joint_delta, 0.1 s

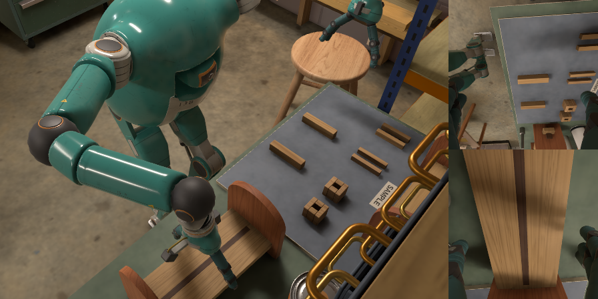R joints 115 81 -81 78 107 -91 -156, 574 -362 951, 0 9 -100, -100 1 0, 126, tips 0 -80 143, 12 78 144, -12 79 144. L joints 140 99 -91 107 -53 90 35, 441 287 1061, 2 -31 -95, 100 -7 4, 126, tips 0 82 141, 12 -81 143, -12 -81 143. Torso joints 388. Base. Camera 881 -626 1767, -45 46 -76, 70 71 2

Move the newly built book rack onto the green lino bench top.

R557490497459512439491500t500497498i500503498m500503498 L498500498501499497499500t500500501i500500500m500500500 T501 B500500500
